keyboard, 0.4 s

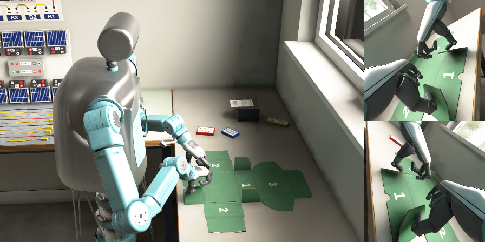R 53 1060 1377, 12 99 10, 77 -15 62, 29, tips 19 17 107, 16 78 107, 6 43 74. L 48 1060 1493, 12 99 -9, -81 15 57, 28, tips 19 -18 106, 16 -78 107, 6 -44 75. Base. Camera 1898, -1 48 88, 100 2 0

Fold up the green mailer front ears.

R> d1 f25 w4 e1 z3 thumb -2 -1 0 L> d1 f25 s3 q2 z4 thumb -2 2 0
